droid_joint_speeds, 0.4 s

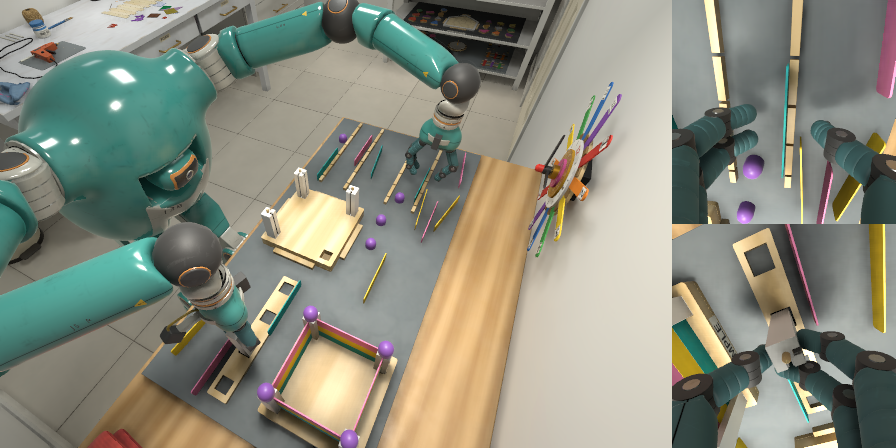R joints 119 73 -75 104 102 -92 -108, 516 -205 95, 0 0 -100, -97 23 0, 5, tips 0 -14 144, 12 17 146, -12 0 143. L joints 132 65 -112 60 -59 84 19, 629 344 61, -9 -1 -100, 99 6 -9, 42, tips 0 30 146, 12 -30 146, -12 -29 146. Torso joints 344. Camera 774 -295 651, -34 51 -79, 85 52 -3

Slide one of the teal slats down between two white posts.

[0.05, 0.00, 0.04, -0.03, 0.05, -0.08, -0.01, 1.00, 0.000, -0.019, 0.014, 0.000, 0.006, 0.005, 0.000, 0.023, 0.015, 0.00, 0.00, 0.00, 0.00, 0.00, 0.00, 0.00, 0.66, 0.000, 0.000, 0.000, 0.000, 0.000, 0.000, 0.000, 0.000, 0.000, 0.000]
